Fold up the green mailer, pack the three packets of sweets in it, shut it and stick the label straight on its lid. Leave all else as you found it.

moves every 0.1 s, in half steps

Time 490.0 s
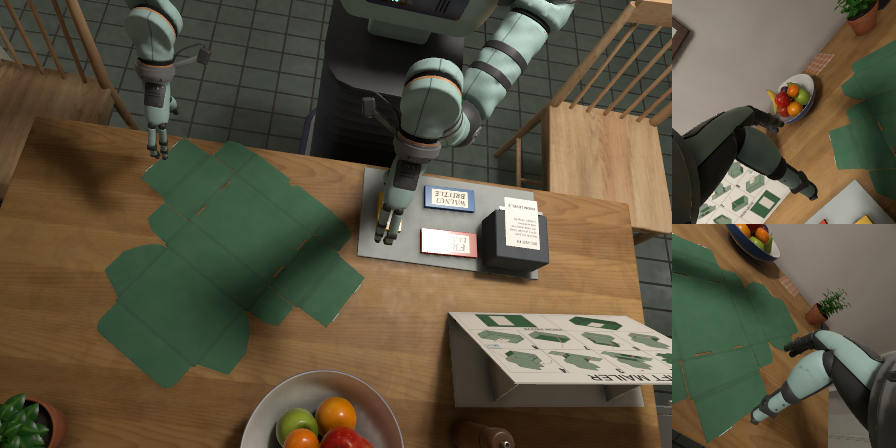C568 R445701369500600500487500401081t513490603i518589604m503590605e435606445 L543665322500600500513500599081t513510603i518411604m503411605e582678374

R502496504 L503496502
B500497500
B499488501
B498477502
B498466502
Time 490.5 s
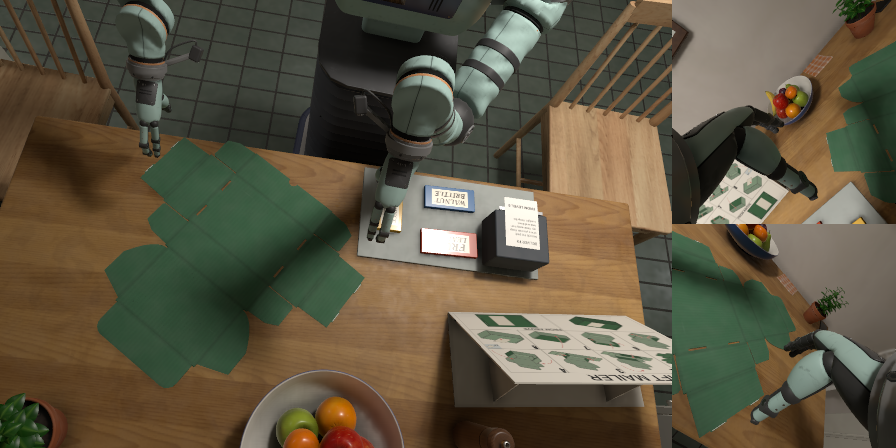C568 R440700370499600500488500401081t513490603i518589604m503590605e430606445 L538665323500600500512500599081t513510603i518411604m503411605e577678375

B497457503
L491498504 B496449504
B496443504
B496439504
B496437504
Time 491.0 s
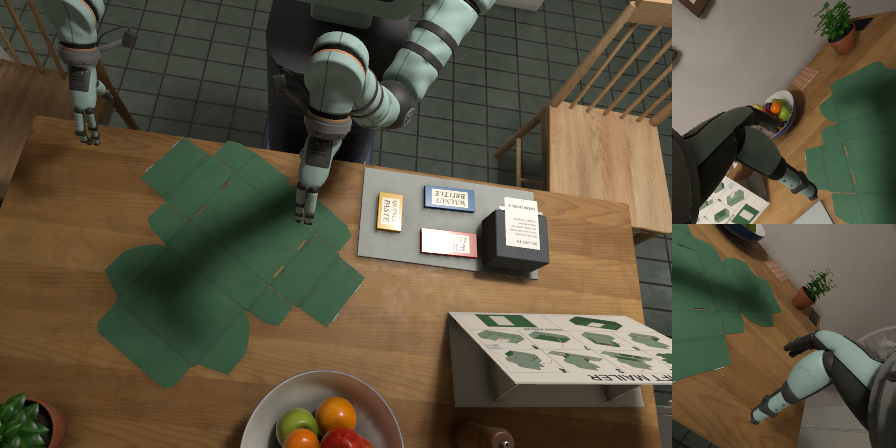C568 R410701375500600500489500401081t513490603i518589604m503590605e402606449 L509665329500600500511500599081t513510603i518411604m503411605e550678381

B495438504
B496440504
B496445504
B497452504
B497461503
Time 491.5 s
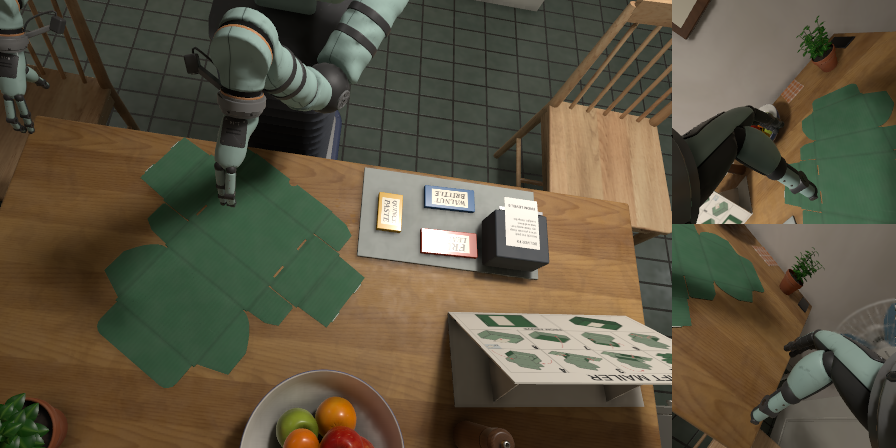C568 R381701378500600500491500400081t513490603i518589604m503590605e371606452 L480665334501600500509500600081t513510603i518411604m503411605e520678387

B498471502
B499483501
B499494500
hold
hold
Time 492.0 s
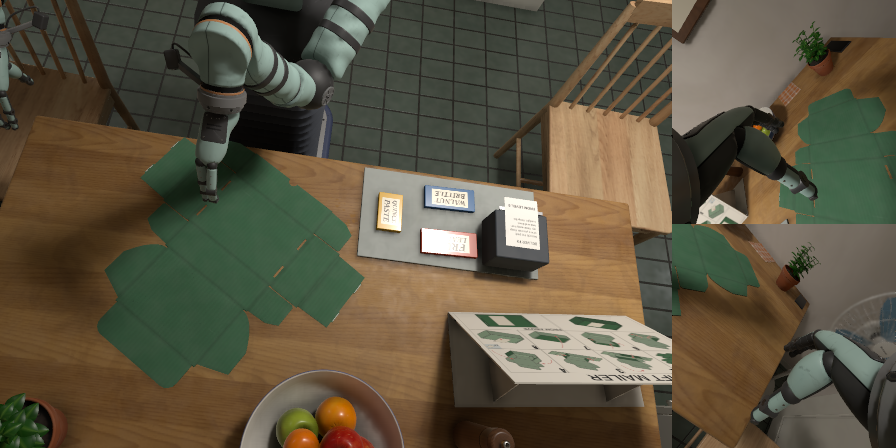C568 R376700379500600500491500400081t513490603i518589604m503590605e363606454 L476665335500600500509500600081t513510603i518411604m503411605e512678388

hold
hold
hold
hold
hold
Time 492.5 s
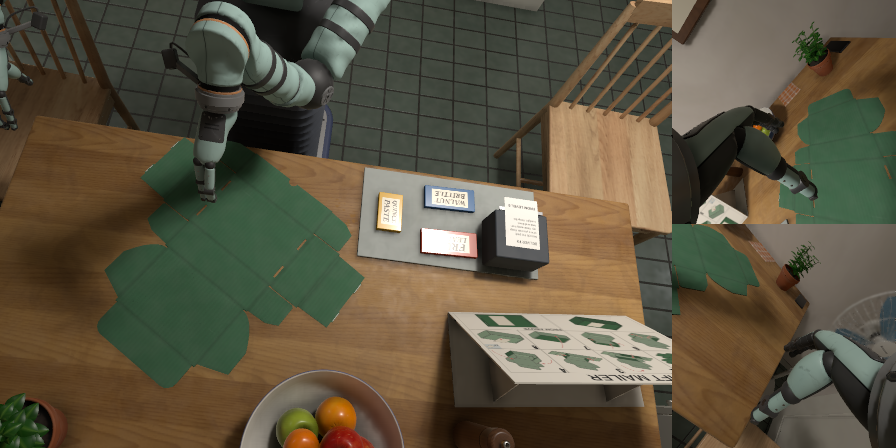C568 R375701379500600500491500400081t513490603i518589604m503590605e363606454 L475665335500600500509500600081t513510603i518411604m503411605e512678388

hold
hold
R503498502t500503501i500497501m500497500 L533524497495512504500t500497501i500503501m500503500e577524475
R504498500t500509501i500491501m500491500 L561552493491526506500t500492501i500509501m500509500e656540459
R507496500t500512501i500489501m500488500 L576566491491530506500t500488501i500511501m500512500e680534469
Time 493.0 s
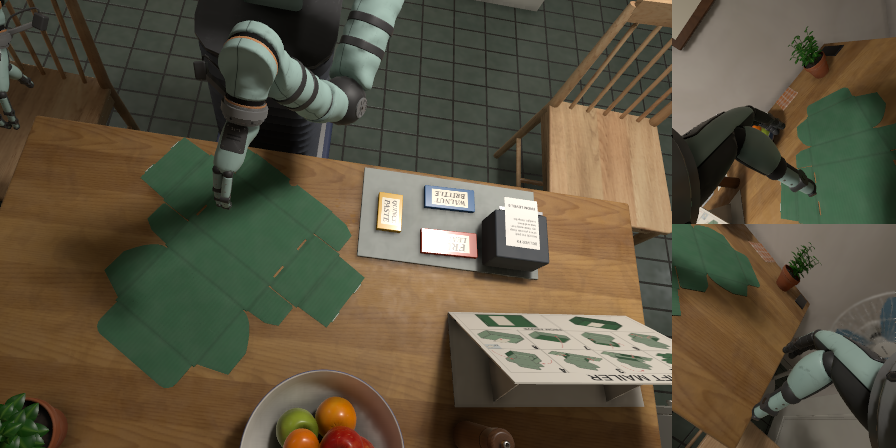C568 R376701379500600500491500400075t513495605i518582606m503584605e363606453 L483672333498600495521505598076t513505605i518418606m503416605e528683384

Rt500512500i500488500m500488500 L578568492493532507500t500488500i500512500m500512500e657534502
Rt500511500i500490500m500488500 L574566495493532507500t500489500i500510500m500512500
Rt500511500i500489500m500488500 L573564494490532508500t500489500i500511500m500512500
Rt500513500i500489500m500488500 L573564494490530508500t500487500i500511500m500512500
Rt500512500i500489500m500488500 L574564492491530506500t500488500i500511500m500512500
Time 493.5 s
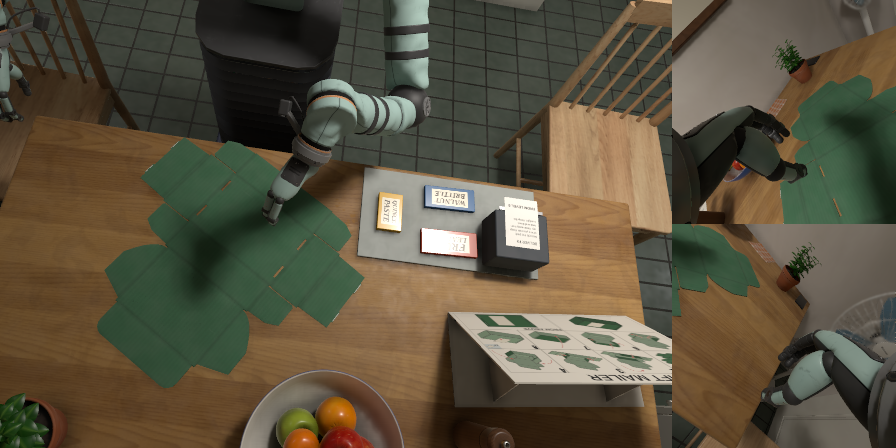C568 R376701379500600500491500400039t513513605i518565606m503565605e362607454 L503691331489599488548515586040t513487605i518435606m503435605e563693392

Rt500510500i500488500m500488500 L575564490491530506500t500489500i500512500m500512500
Rt500510500i500494500m500495500 L575566490490530508500t500490500i500506500m500505500
Rt500503500i500493500m500495500 L572564491490530508500t500497500i500507500m500505500e549520557
Rt500504500m500496500 L572564491489530507500t500496500m500504500e540516549
Rt500503499i500495499m500497499 L572564491490530505500t500497499i500504499m500502499e534508540
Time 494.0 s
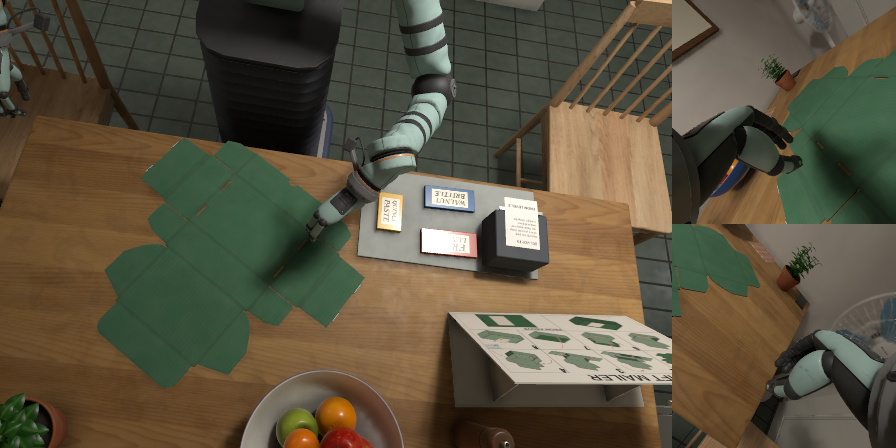C568 R376701379500600500491500400019t513523605i518554606m503555605e363607454 L522710328479596484569526567019t513477605i518446606m503445605e580699408

Rt501513496i500491497m500495498 L572564491490530505500t501487496i500509497m500505498e525504528
Rt500502499i500499499m500499499 L572564491489530507500t500498499i500502499m500501499e517502518
Rt500499501i500503501m500500501 L566560492490528505500t500501501i500498501m500500501e507500507
L541534495493518503500t499505502
L513508501
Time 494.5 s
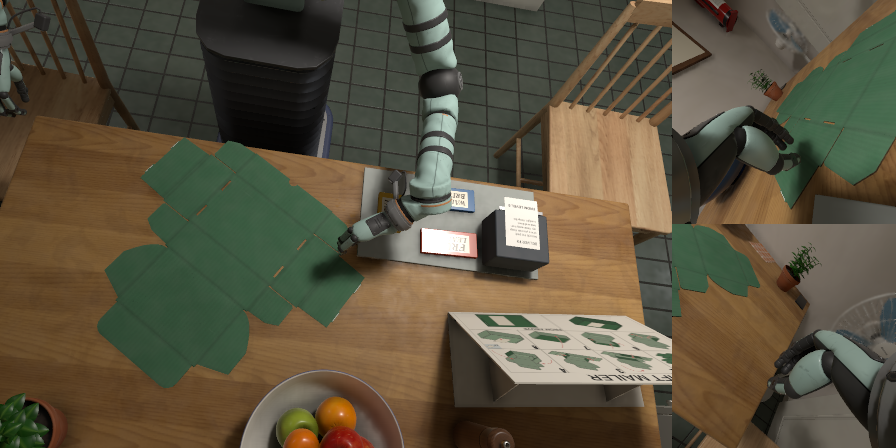C568 R377701379500600500491500400015t513526604i518553605m503553605e363606454 L537724325470594483581535548015t513474604i518447605m503446605e584700412

Rt500499500 L501498503
hold
hold
hold
R502496504 L502496501
R503494507 L501494503
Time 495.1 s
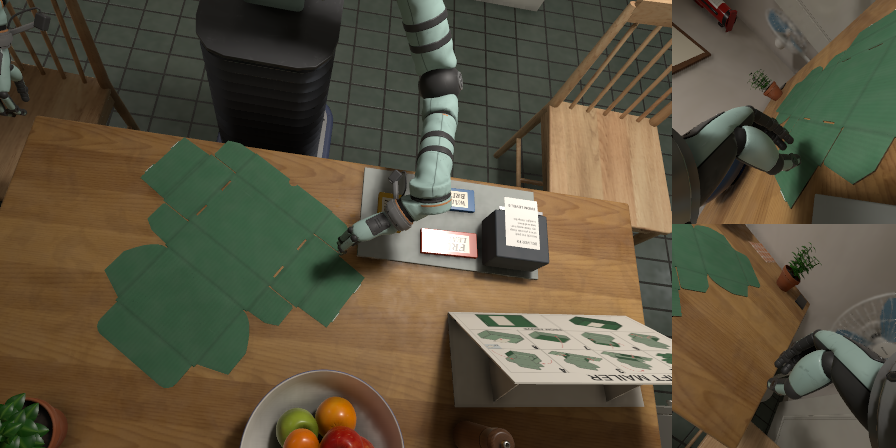C568 R377701379500600500491500400016t513525604i518554606m503553605e363606454 L537724325470594483581534548016t513475605i518447606m503446605e584700412

hold
hold
hold
hold
R501498498
R501504491497496501500e485528505
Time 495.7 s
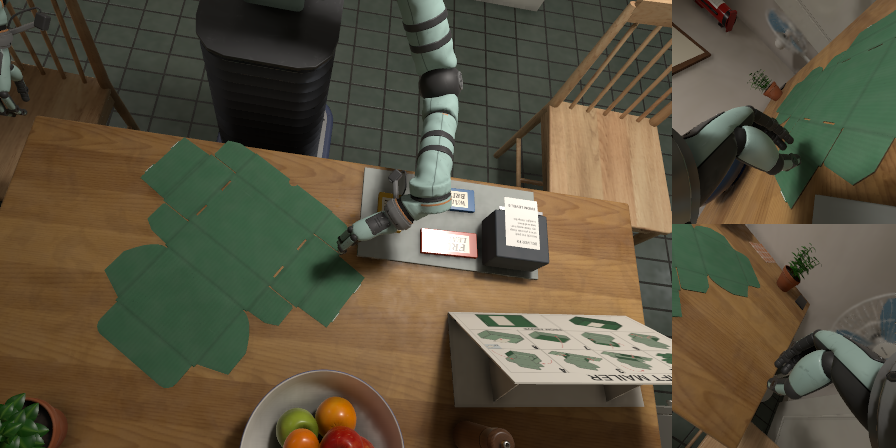C568 R377701378500600500491500400016t513525604i518554606m503553605e363606453 L537723325470594483581534548016t513475605i518447606m503446605e584700413

R501510484494492501500e475552510
R501518477492488502500
R505526470492484502500e466592512
R518534464493480500500e469612509
R534540458493474500500e477632499
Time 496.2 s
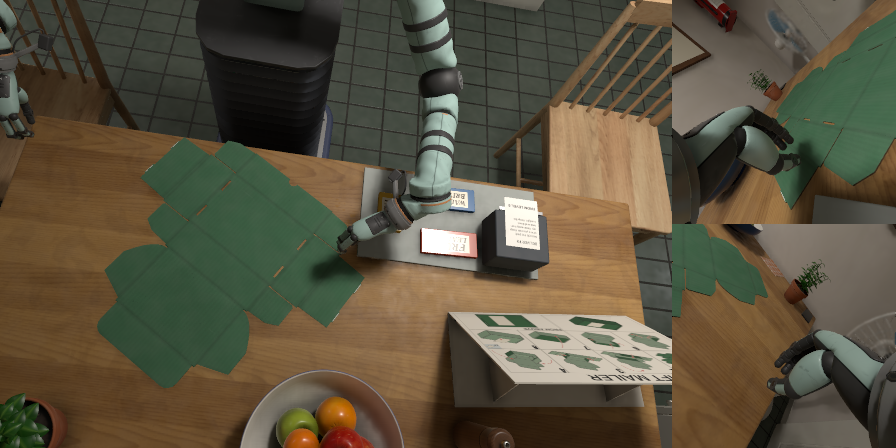C568 R379709369500600494507494400016t513525604i518554606m503553605e355628456 L537723325470594483581534548016t513475605i518447606m503446605e584700413

R548546454492468497500e490644489
R567550450492464495500e506646475
R589546449490458494500e522644464
R606540451488454493500e538640458
R620532453486452491500e551628449 L503498502
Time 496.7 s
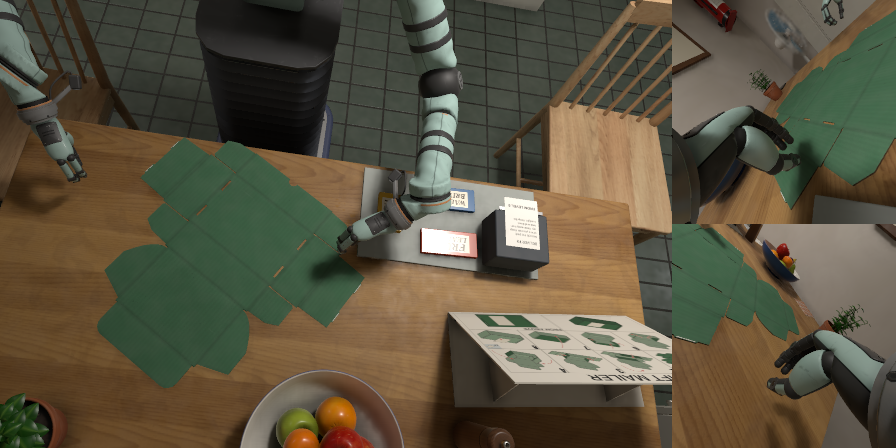C568 R402722355510599488543485411016t513525604i518554606m503553605e358667449 L537723325470594483581534548016t513475605i518447606m503446605e584700413

R625520458485452490500e560610446
R624508465483454489500e565590449
R611500473482460491500e563570457
R593494480482468491500e553552465
R567492488486478491500e540536473
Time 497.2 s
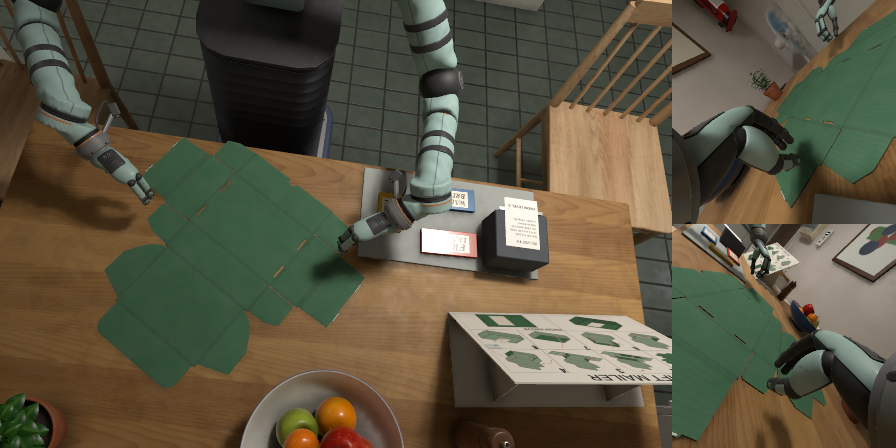C568 R433724346525595479571468437016t513525604i518554606m503553605e374689436 L537724325470594483581534548016t513475605i518447606m503446605e584700413

R538494496493488496500e524520484
R514496500
R502496501498498499500
hold
hold
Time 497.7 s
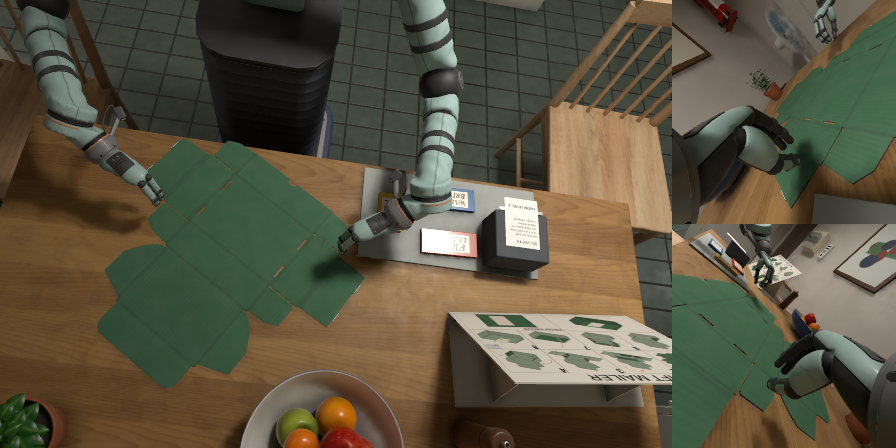C568 R436724346527594478573465440016t513525604i518554606m503553605e377692434 L537724325470594483581534548016t513475605i518447606m503446605e584700413

hold
R501498503
hold
R499498502
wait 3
R498524503 L496526500
R496552502501500503500 L492552497
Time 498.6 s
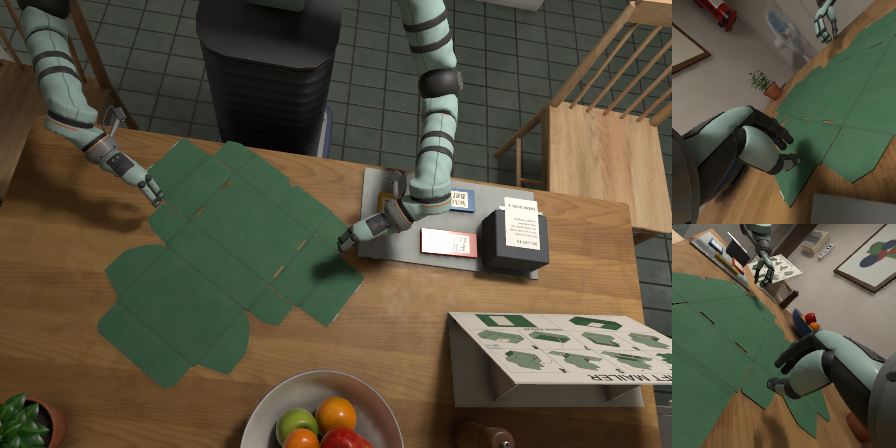C568 R436726346527594478573466441016t513525604i518554606m503553605e378693435 L537726325470594483581534548016t513475605i518447606m503446605e583700413

R497552501 L496552500
R499542502500502500500 L499542502
R501530503 L498530503
R501520503 L501520503
L501510503
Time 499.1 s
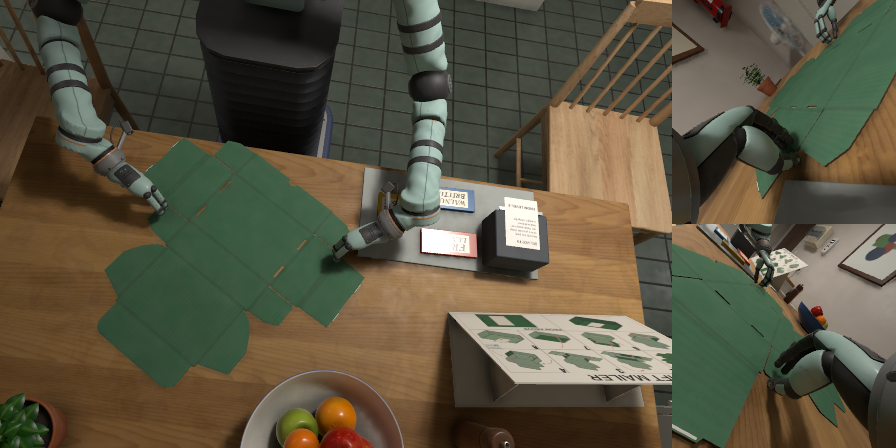C568 R435737346526594478572466440015t513526604i518554606m503553605e382697436 L536737325470594482581535548014t513474604i518447606m503446605e579703413

hold
Lt501503501
Rt501497501 Lt501504501
hold
R511500502t501496502 L491500499t501505501
R518496505 L482496498
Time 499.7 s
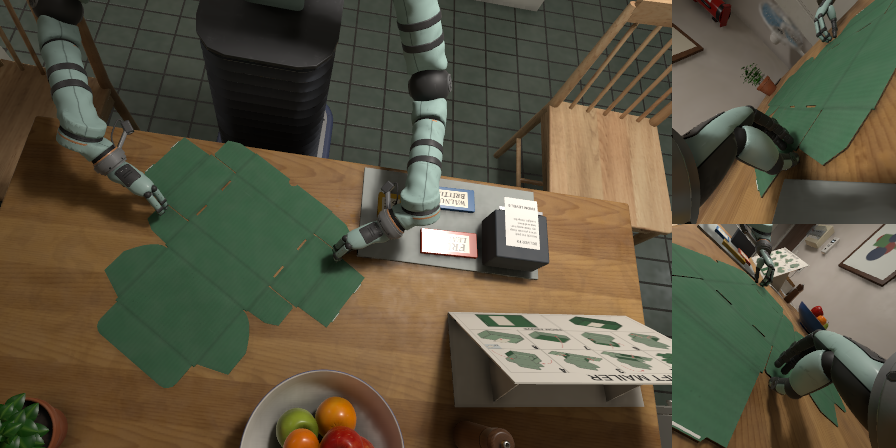C568 R436737346526594478572466440014t512527604i518554606m503553605e382697436 L536737325471594483581534548014t512474604i518447606m503446605e579703413

R521496504 L478496498500500500500t501505501
R517496503t502496501 L477496502
R489498498 L470498517
R460498489t503497500 L459498531
R434498477 L441498548t503500501
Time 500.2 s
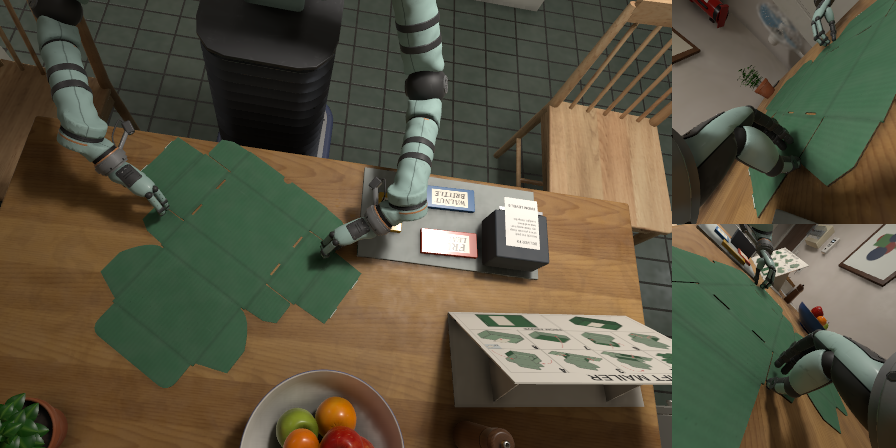C568 R435737345526594478572466440017t513524605i518554606m503553605e381696435 L528736328471594483581534548019t511478605i518447606m503446605e577705415

R420498469t501498500 L428500561e478528543
R427498466 L432498566t503498500e477528547
R447498464t500499500 L447498566e485522547
R472498461t499500500 L467500564t503499500e493516548
R496498462 L484500563t503498500e501512548
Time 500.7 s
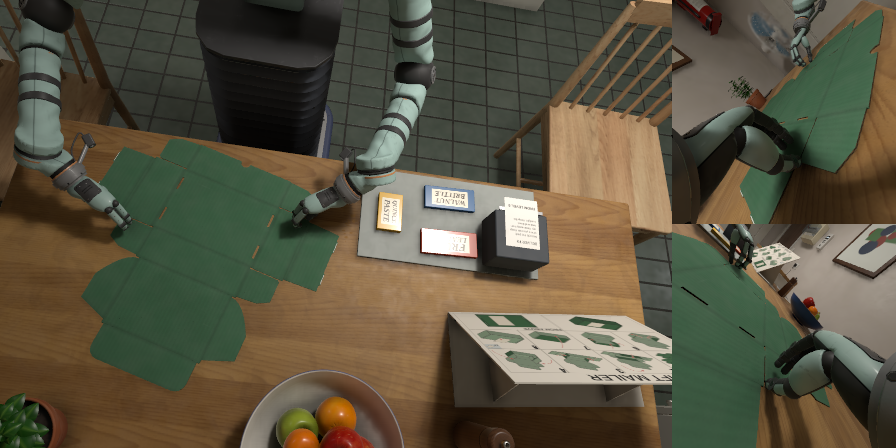C568 R419737335527594479572466440018t514523605i518554606m503553605e381693428 L513736344471594482581534548018t513477605i518447606m503446605e573711428

R518498460t499501500 L500500559e509508550
R534498460t499501500 L511500557t502498499e516504550
R538498470 L516498546e517500541
R533498478t501501500 L515498533
R513498482t501501500 L514498523t500498500
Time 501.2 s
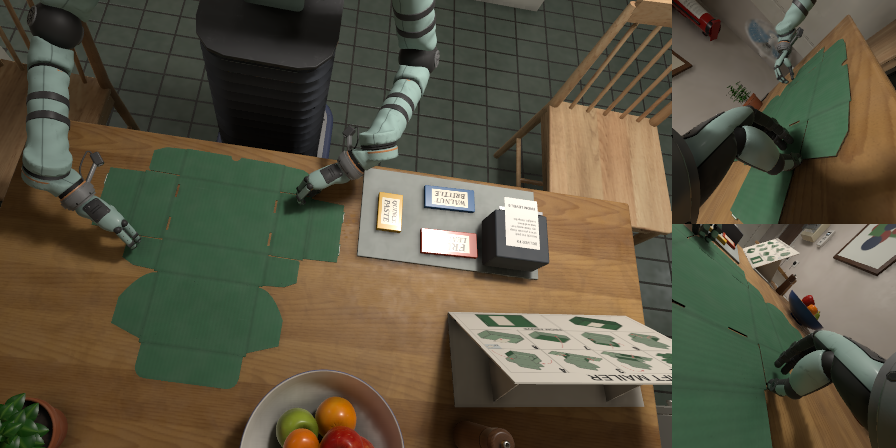C568 R425737326526594479572466440017t512524605i518554606m503553605e387692419 L516737357471594482581534548016t515475604i518447606m503446605e577712441

R496494488 L515492517t499499500
R489476491t501501500 L513476513
R489460491500498500500 L508462503t498501500
R493466484500490500500t500500499 L501470461500504500500
R499482478500484500500t499500500 L497488415500506500500e487492409
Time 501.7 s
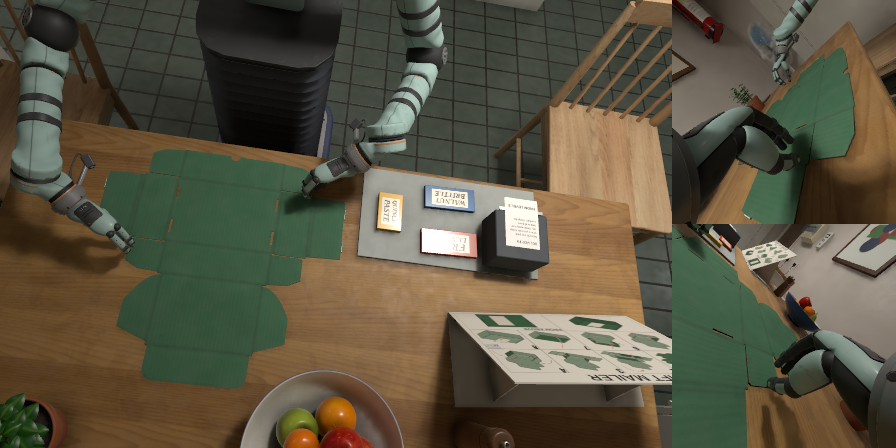C568 R423731322527594479574466442015t513526604i518554606m503553605e388689414 L518731356471594483581534547016t513475604i518447606m503446605e581710438

R503492483500488500500t500499500 L493496394500506500500e473488396
R502496494 L490494392500504500500e471480396
L491492395500504500500e467472399
L491492398498506499500e461466400
L490492397e454458400
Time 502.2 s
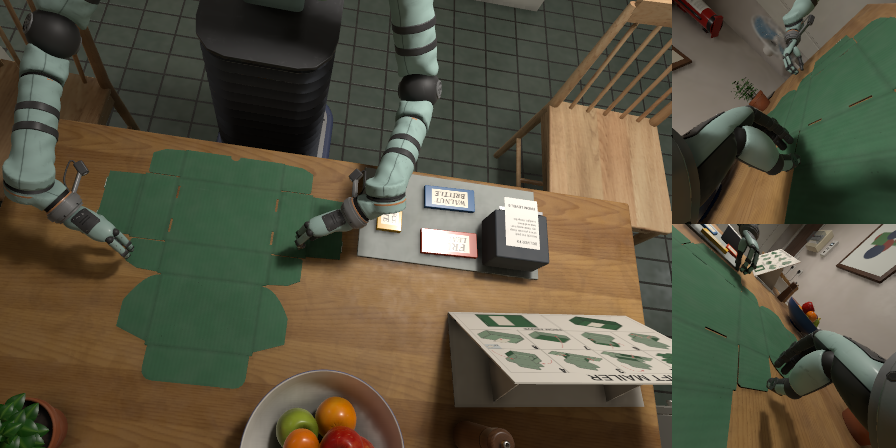C568 R424730320528594481577466446016t513525604i518554606m503553605e390687410 L516731326469594486584534542016t513475604i518447606m503446605e572703409

L491494402498504499500e450454407
L495496440e465468443
hold
hold
L502496504
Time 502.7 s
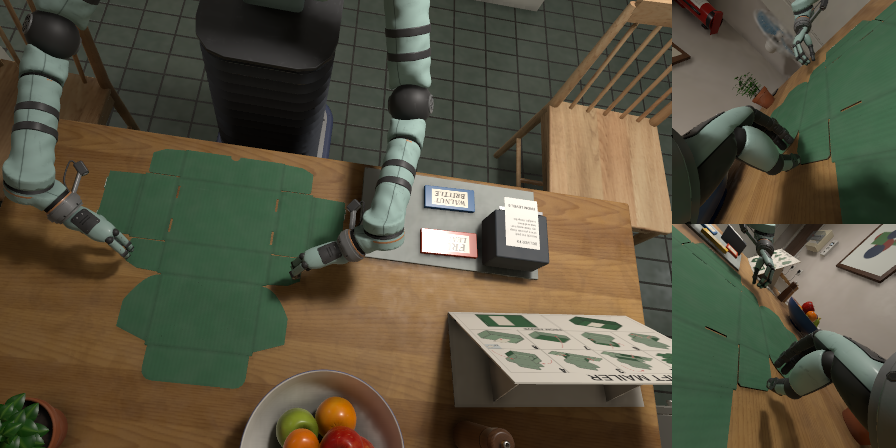C568 R424730320528594481577466446016t513525604i518554606m503553605e389687411 L514730313469594486585534540016t513475604i518447606m503446605e566697397

hold
R500500500 L500502500
R497518501 L499518502
R499534502498498499500 L497534505499498502500
R501532503 L498532506
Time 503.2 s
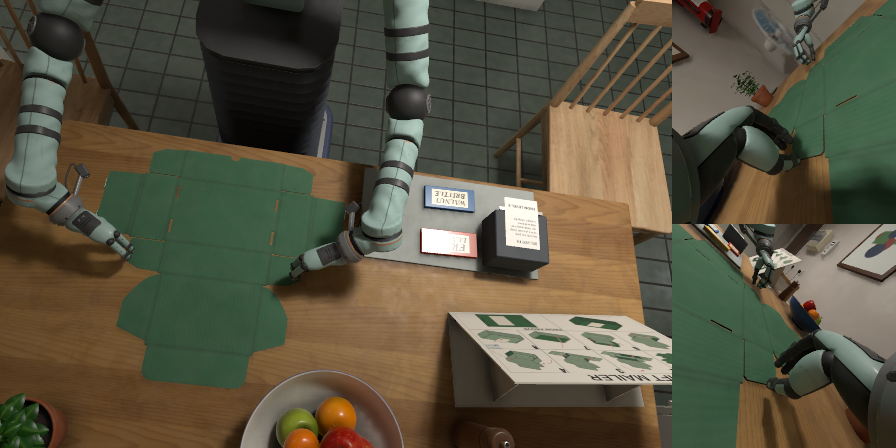C568 R423735320529594481578466447016t513525604i518554606m503553605e392688410 L514735313469594485585534541016t513475604i518447606m503446605e564698397

R501520503 L501522503
R501508503 L501510503
hold
Rt500498501
Lt501503501
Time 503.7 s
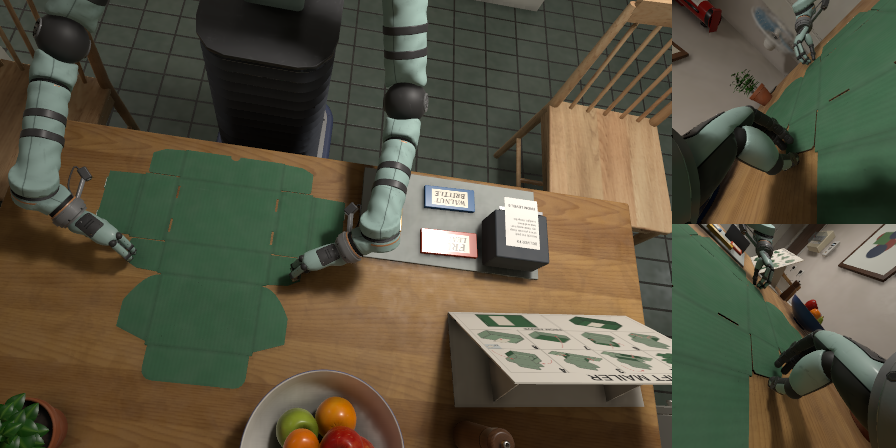C568 R423737320529594481578465447014t513527604i518554606m503553605e393689409 L514737313469594485584535541014t512473604i518447606m503446605e563698398

R502498501t500497501 Lt501504501
R503476499501500503500
R504456500502500504500t501496501
R513464501505500508500t500499500 L499504502t501505502
R525484502509500513500
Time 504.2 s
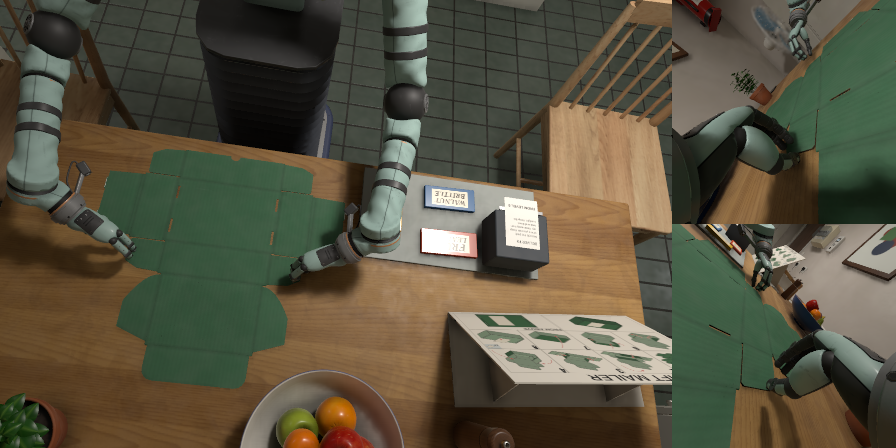C568 R425731320524596483579471446017t513524605i518554606m503553605e390687410 L514737313469594485584534541014t513473604i518447606m503446605e564698398

R543494499512500515500t500501500
R559498497511500516500 Lt501506501
R576500496511500516500
R590500495511500516500
R602502496511500516500 Lt500507501
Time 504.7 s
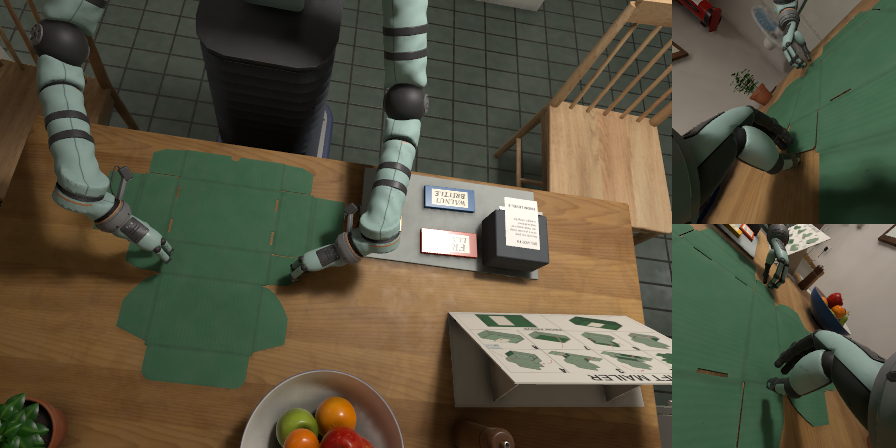C568 R445732319508599494582490444016t513525605i518554606m503553605e396684402 L514737313469594485584534541014t513474604i518447606m503446605e563698397

R605506495510500514500
R566516497506500509500
R522526499 L498504503
R502528504 L485502505t500508502
R498524503 L473498505
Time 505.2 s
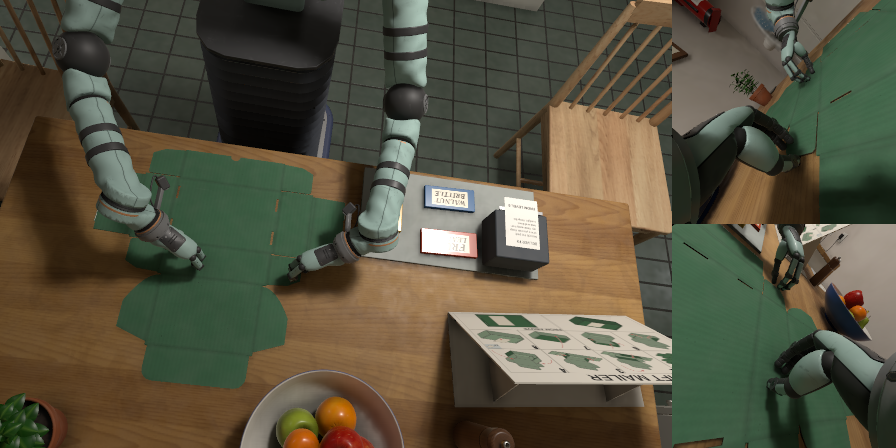C568 R456737318503600498582496444016t512525605i518554606m503553605e407684397 L513737313469594485584534541018t511477605i518447606m503446605e563699398

L475498503
L483500501
R500516500 L490500501t503500500
R499516502 L493498500t504498500
L494490501t504496500
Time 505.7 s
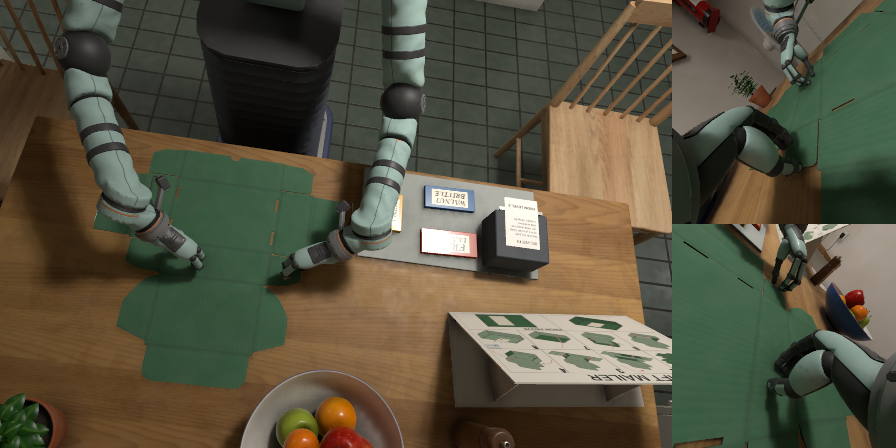C568 R456737318502600498583497444016t513525604i518554606m503553605e407683396 L510736314469594485585534541023t510482606i518447606m503446605e562699397

L494480501t505494499
L490470501t505493499
L483462501t505491498
L470458502t506489498
Rt500501500 L460458503t507487498
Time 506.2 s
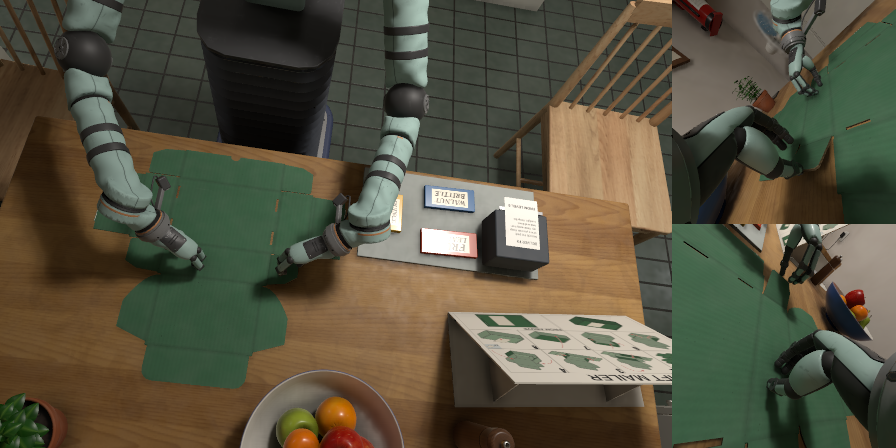C568 R456737318502600498583497444017t513524605i518554606m503553605e407683396 L507726314470594484585534541026t509485605i518447606m503446605e563698396

Rt500501500 L453466503t508484497
L448474503i500498500m500498500
L451476502t510482497
L464480501t510483496i500496500m500497500
L508492495498500506500t506493498i500496500m500496500
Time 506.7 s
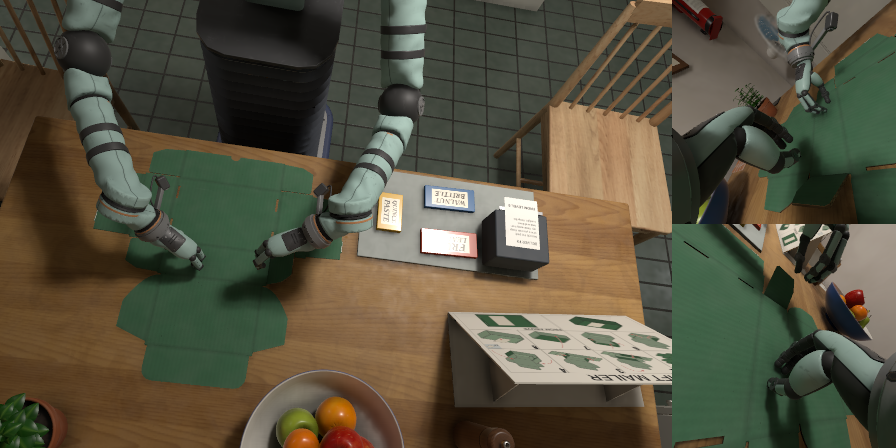C568 R456737318502600498582497443016t514525604i518554606m503553605e407683396 L497719314469594485585534541013t518469602i518444606m503444605e560696394

L552504493496500510500t498505501i500498500m500498500
Rt499500501 L565524494496500510500t495514503i500495500m500495500
L557542496495500508500t495511502i500499500m500499500
Rt499500501 L532550494496500507500t497512501i500494500m500494500
L510548495500500504500t498508500i500494500m500494500
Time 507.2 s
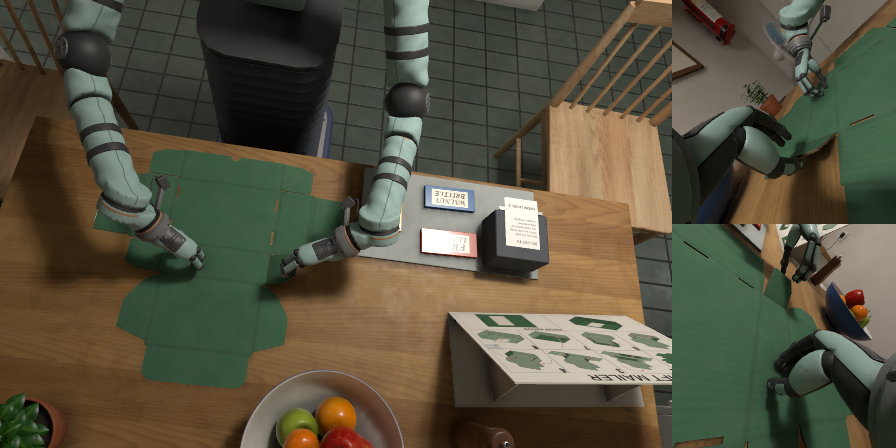C568 R456737318502600498582497444016t513525605i518554606m503553605e407683396 L510729313462591482582542539032t513482604i518438606m503438606e564698398

L499528497499500502500t499506500
hold
Rt499500500 L500500500
Lt500501500
hold
Rt499500500
L498498499
L498498496
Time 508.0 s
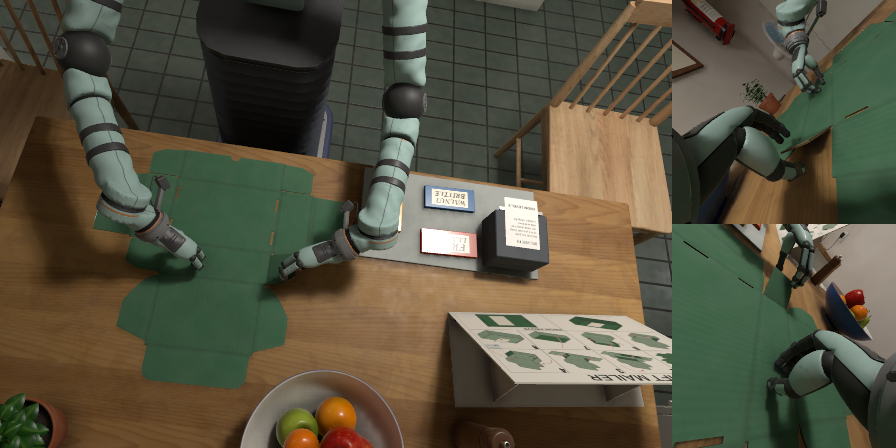C568 R456737318502600498582497444016t513525604i518554606m503553605e407683396 L510731312462590481581543539040t513487604i518434606m503434606e563699398

hold
hold
hold
Rt498500501 L486496503
L472490503503500499500
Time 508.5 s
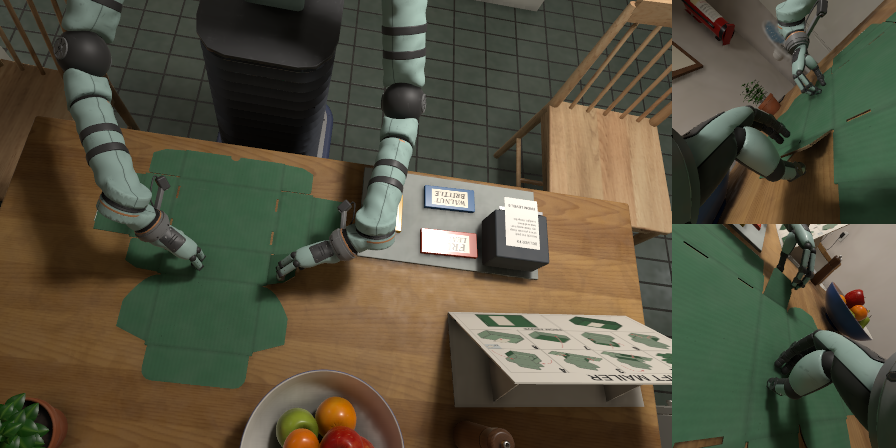C568 R456737318502600498582497444016t513525605i518554606m503553605e407683396 L508731312462591481581542539040t513487604i518434606m503434606e562699397

L467484503
L468476501t500498500i500502500m500503500
L463470503501500498500t500494499i500504499m500502499
L455468504502500497500t501487498i500509499m500504499
L446476506502500497500t502478495i499514497m500507498
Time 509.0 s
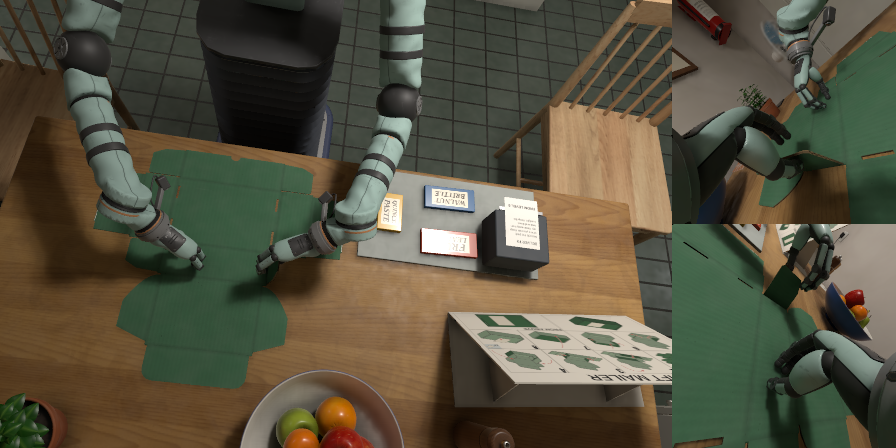C568 R456737318502600498582497443016t513525605i518554606m503553605e407683396 L497724313464592483582540540029t513480604i518440605m503437605e559698396

Rt499500500 L442488506502500497500t502477493i499514496m500507498
L441506508503502495500t502477492i499513496m500507498
R499514502 L444520507502502494500t501489496i500506498
R499492502t498500500 L451534507502500494500t500501501i500498501m500499500
R496470502496500495500 L461544506503500495500t500504503i500502501m500504501e475496494
